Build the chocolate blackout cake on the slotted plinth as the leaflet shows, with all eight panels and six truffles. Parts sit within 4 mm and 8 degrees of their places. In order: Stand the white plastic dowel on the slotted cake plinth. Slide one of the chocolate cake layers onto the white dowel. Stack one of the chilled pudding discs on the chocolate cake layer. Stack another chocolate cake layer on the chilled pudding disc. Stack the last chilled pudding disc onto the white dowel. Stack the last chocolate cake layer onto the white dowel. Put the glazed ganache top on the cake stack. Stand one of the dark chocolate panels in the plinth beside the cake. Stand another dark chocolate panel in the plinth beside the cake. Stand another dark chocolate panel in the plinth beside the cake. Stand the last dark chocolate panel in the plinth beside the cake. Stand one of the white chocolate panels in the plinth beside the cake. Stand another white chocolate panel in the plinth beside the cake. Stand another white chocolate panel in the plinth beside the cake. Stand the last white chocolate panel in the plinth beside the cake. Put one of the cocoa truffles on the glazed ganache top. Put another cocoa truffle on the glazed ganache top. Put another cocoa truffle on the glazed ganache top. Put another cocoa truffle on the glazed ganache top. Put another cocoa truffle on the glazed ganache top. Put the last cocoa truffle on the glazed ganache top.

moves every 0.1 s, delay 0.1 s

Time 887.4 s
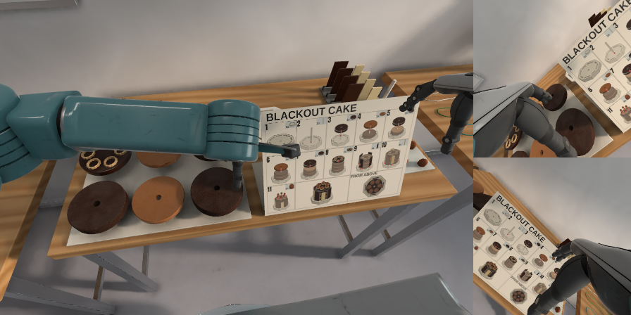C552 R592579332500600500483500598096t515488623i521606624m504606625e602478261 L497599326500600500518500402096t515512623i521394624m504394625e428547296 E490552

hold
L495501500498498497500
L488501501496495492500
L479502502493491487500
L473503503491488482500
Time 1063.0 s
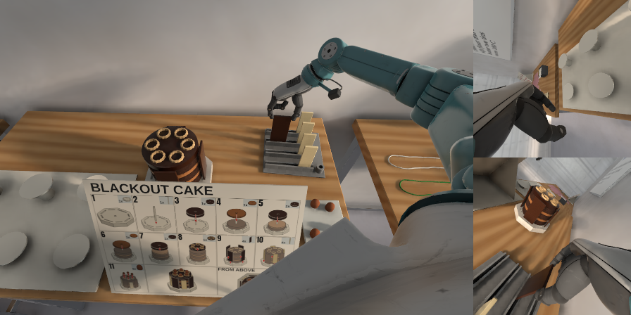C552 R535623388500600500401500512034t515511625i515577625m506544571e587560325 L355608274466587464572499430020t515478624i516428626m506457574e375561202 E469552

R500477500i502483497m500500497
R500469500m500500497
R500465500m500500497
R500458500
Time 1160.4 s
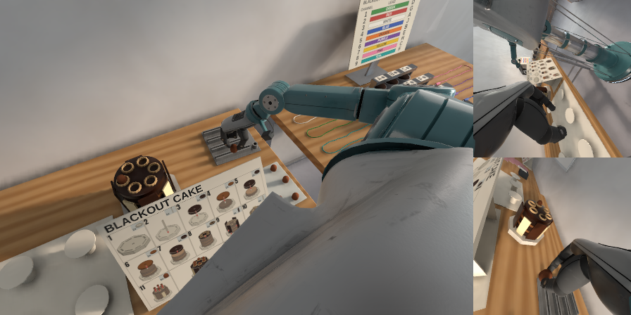C552 R492636371500600499404500529007t515532624i516562625m507545562e576572332 L365621184471587540421502438024t515480624i515426626m507457574e424578134 E452552

R446490503500509500500
R444495501501509501500
R443498499501508501500
R443499497500508500500
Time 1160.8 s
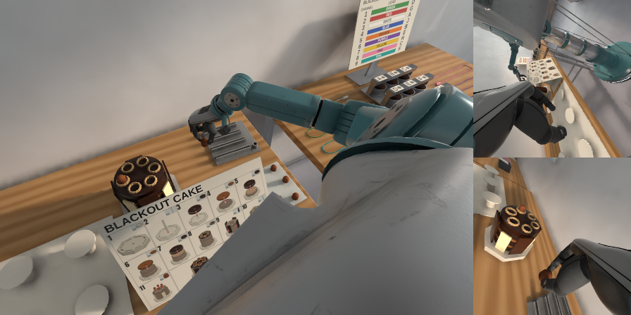C552 R468634372500600500409500541007t515532624i516562625m507545562e556584334 L365621184471587539421502438024t515480624i515426626m507457574e424578134 E452552

R444500495500508500500
R444500492501508500500
R445500488501508500500
R446500484500509500500
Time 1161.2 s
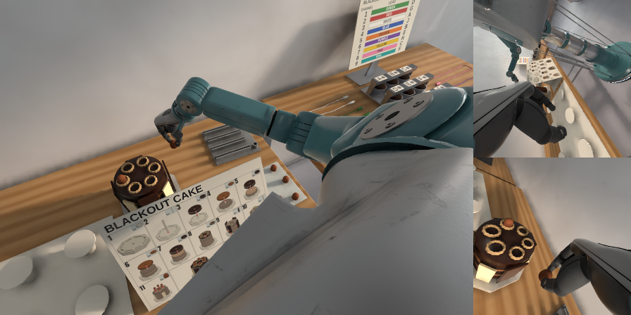C552 R442633368500600500415501553007t515532624i516562625m507545562e533589332 L365621184471587539421502438024t515480624i515426626m507457574e424578134 E452552

R447501481500509501500
R449501479501508501500
R452501479501507500500
R460503482500506500500
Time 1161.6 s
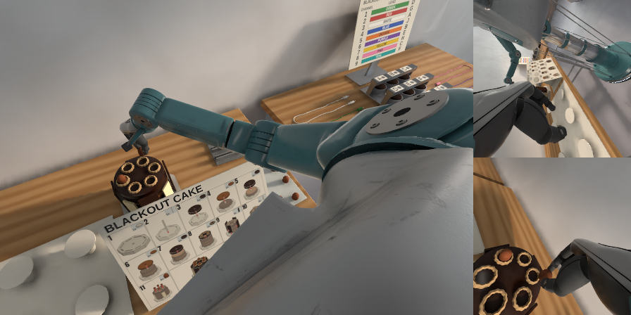C552 R423634360500600500421500561007t515532624i516562625m507545562e512589325 L365621184471587539421502438024t515480624i515426626m507457574e424578134 E452552

R471508486500505500500
R483515491
R491520496
R497518499
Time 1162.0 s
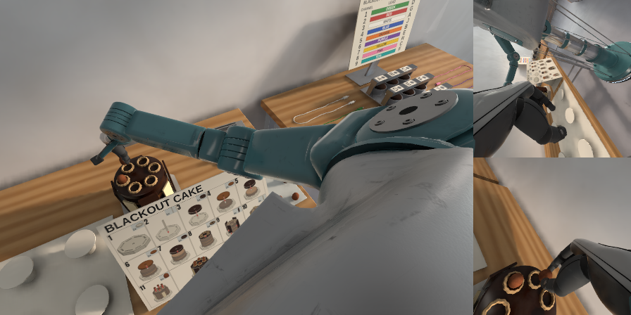C552 R414639356500600500424501565007t515532624i516562625m507545562e502588320 L365621184471587540421502438024t515480624i515426626m507457574e424578134 E452552

hold
R500502499
hold
hold
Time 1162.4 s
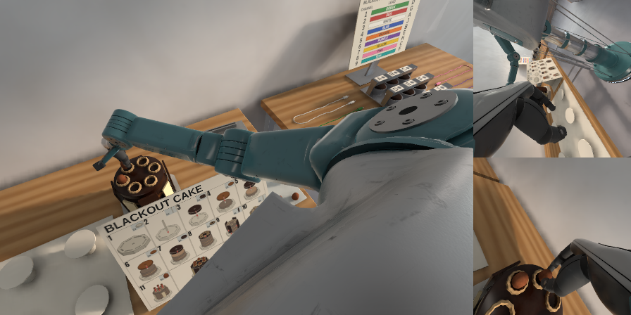C552 R414641356500600500424500565007t515532624i516562625m507545562e502588320 L365621184471587540421502438024t515480624i515426626m507457574e424578134 E452552

R500503501500501500500
R501505501
R500506500
R500506500
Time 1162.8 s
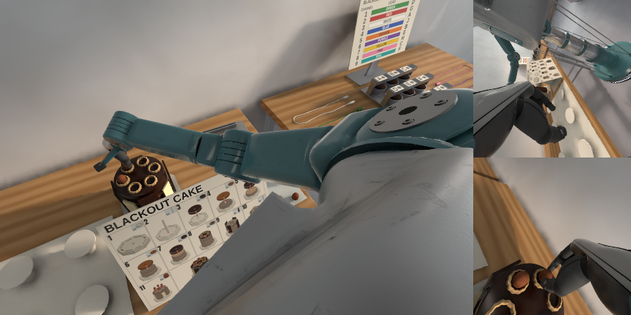C552 R414643356500600500424500565007t515532624i516562625m507545562e502588319 L365621184471587540421502438024t515480624i515426626m507457574e424578134 E452552

hold
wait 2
Rt501505499i501495499
Rt500499500i500499500
Ri500501500
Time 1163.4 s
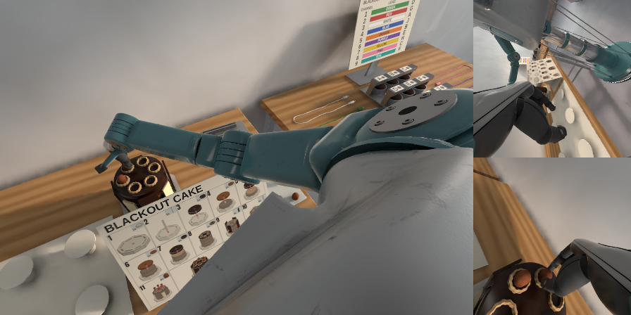C552 R414644356500600500424500565008t515531624i516563625m507545562e502588319 L365621184471587540421502438024t515480624i515426626m507457574e424578134 E452552

Rt500498500i500502500
Rt500498500i500502500
Rt500498500i500503500
Rt500495500i500505500m500499504
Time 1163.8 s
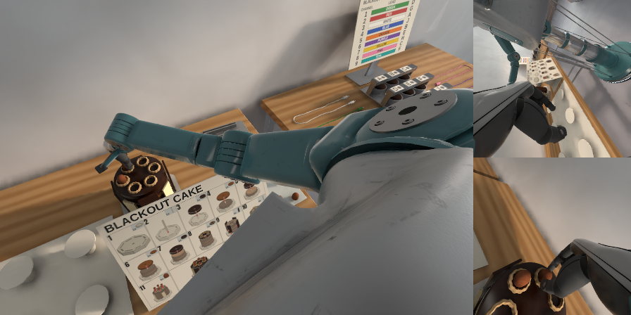C552 R414644356500600500424500565012t515528624i516565625m507545562e502588319 L365621184471587540421502438024t515480624i515426626m507457574e424578134 E452552

Rm500498507
Rt500496500m500499508
Ri499502500m500499507
R500494500m500500505
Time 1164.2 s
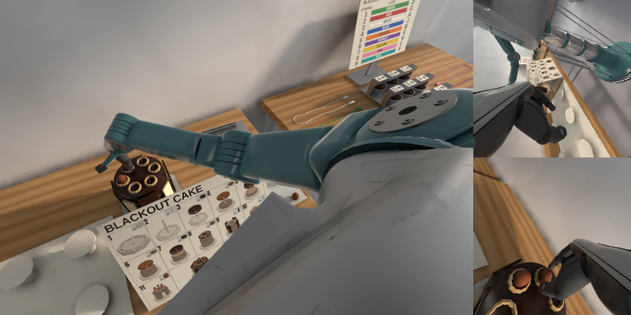C552 R414644356500600500424500565018t515524624i516570625m507543571e502588319 L365621184471587540421502438024t515480624i515426626m507457574e424578134 E452552

R500482500m500500502
R502475501m500501502
R504476503500499500500
R510482508500498500500
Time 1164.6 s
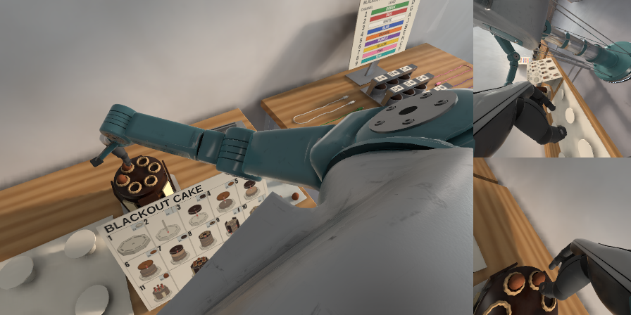C552 R415635357500600500424500565018t515524624i515571625m507544574e503588321 L365621184471587540421502438024t515480624i515426626m507457574e424578134 E452552

R518490514500497500500
R528497521500496500500
R536499528500494500500
R542500532500493500500
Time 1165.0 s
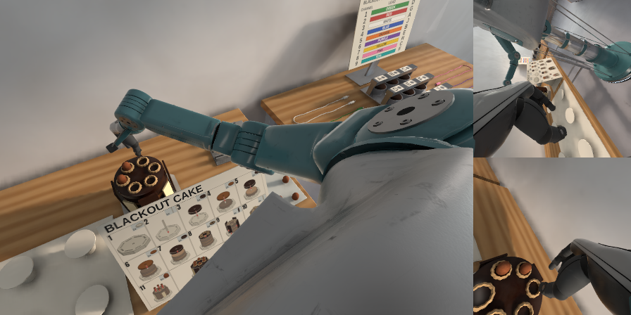C552 R425633365500600500420500560019t515524624i515571625m507544574e514589327 L365621184471587540421502438024t515480624i515426626m507457574e424578134 E452552

R544500533500493500500
R544500531499493500500
R545500529499493500500e538492516
R548500524500493500500
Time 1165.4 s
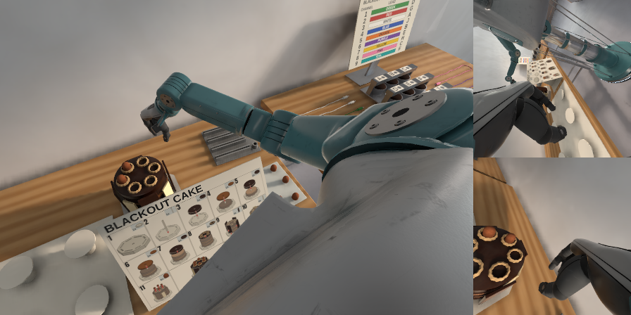C552 R444633378500600500414500551019t515524624i515571625m507544574e529587334 L365621184471587540421502438024t515480624i515426626m507457574e424578134 E452552

R551500519500493500500
R553500513500493500500
R554500508500493500500
R554500503500493499500
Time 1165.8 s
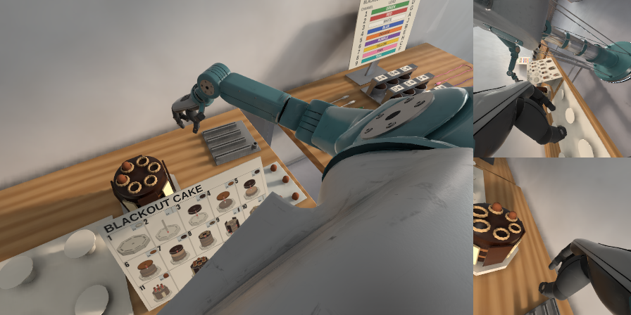C552 R466632385500600501409499542019t515524624i515571625m507544574e549583336 L365621184471587540421502438024t515480624i515426626m507457574e424578134 E452552

R554500499499493499500
R554502495499493500500
R554504492499493500500
R552509489500493500500
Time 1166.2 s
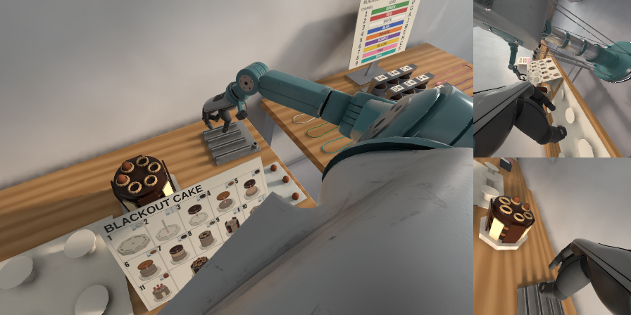C552 R489633383500600500406500533019t515524624i515571625m507544574e569576334 L365621184471587540421502438024t515480624i515426626m507457574e424578134 E452552

R549513485500492500500
R545519480499492499500
R541524476499493499500
R537529472499493500500
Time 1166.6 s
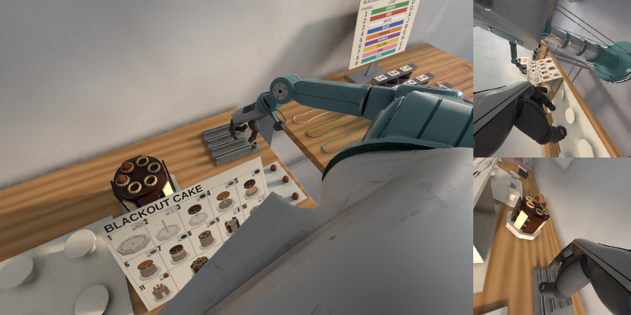C552 R509640375500600500403500522019t515524624i515571625m507544574e584568329 L365621184471587540421502438024t515480624i515426626m507457574e424578134 E452552

R534532469500493500500
R532533469500493500500
R531533469500493499500
R531533469500493499500
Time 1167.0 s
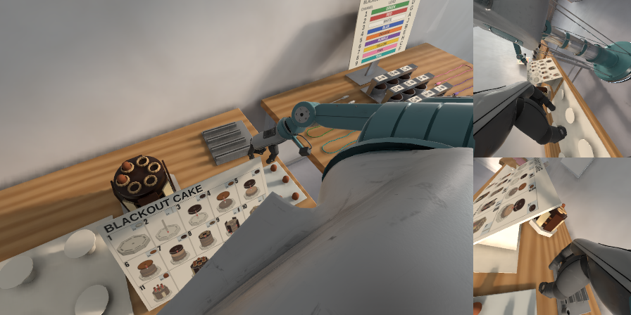C552 R523654362500600500401500512019t515524624i515571625m507544574e591570320 L365621184471587540421502438024t515480624i515426626m507457574e424578134 E452552

R530533469500493500500
R528532471499494500500
R523530476499494500500
R517528483500496499500
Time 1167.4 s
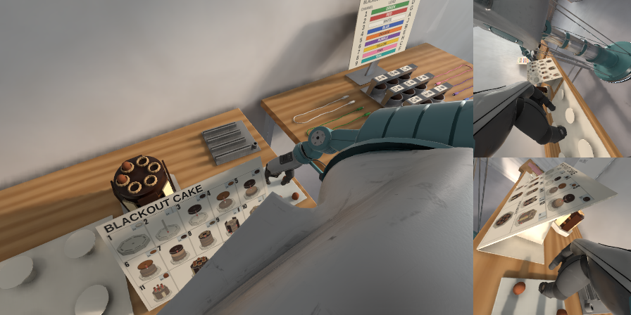C552 R535669349499600500400499502019t515524624i515571625m507544574e594576309 L365621184471587540421502438024t515480624i515426626m507457574e424578134 E452552

R509526491
R504519496
R501509499
hold
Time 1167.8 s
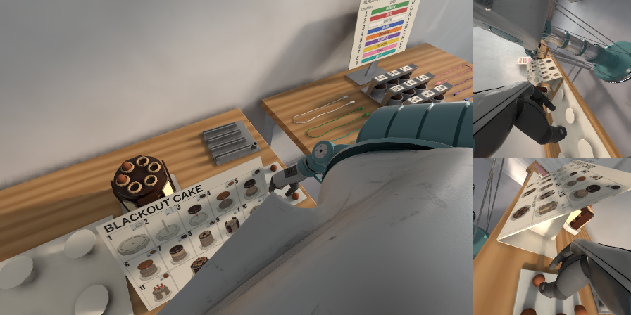C552 R537675347500600500400500502019t515524624i515571625m507544574e592582306 L365621184471587540421502438024t515480624i515426626m507457574e424578134 E452552

hold
R499507501
R499514501500499500500
R499516500
